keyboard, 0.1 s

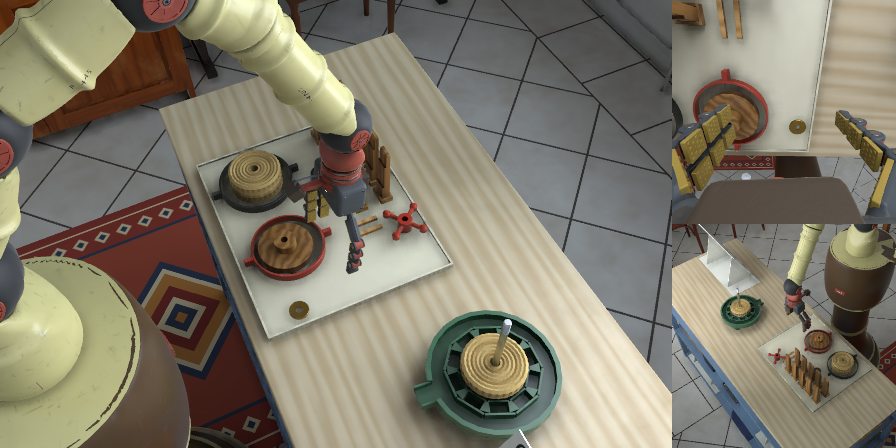R -54 1032 714, -11 99 -7, 47 -1 -88, 122. Base. Camera 1163, -4 81 59, 100 5 0

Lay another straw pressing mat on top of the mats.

> a15 f1 w20
